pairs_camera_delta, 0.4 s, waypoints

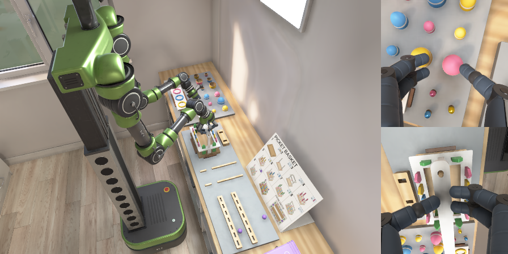R 99 29 1523, 3 70 72, -97 21 -16, 12, tips 0 -14 129, 12 15 131, -12 15 131. L 69 -185 1808, 44 38 81, 41 72 -56, 43, tips 0 31 145, 12 -30 146, -12 -29 146. Base. Camera 2070, -7 -70 -71

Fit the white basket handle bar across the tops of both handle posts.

R: position x=+0 y=+2 z=+3 grip=-1 thumb thumb_x=+0 thumb_y=-2 thumb_z=+0 index index_x=+0 index_y=+0 index_z=+0 middle middle_x=+0 middle_y=+0 middle_z=+0 | L: position x=+0 y=+0 z=+0 grip=+1 thumb thumb_x=+0 thumb_y=+0 thumb_z=+0 index index_x=+0 index_y=+0 index_z=+0 middle middle_x=+0 middle_y=+0 middle_z=+0 | base forward=+0 left=+0 turn_left=+0.0
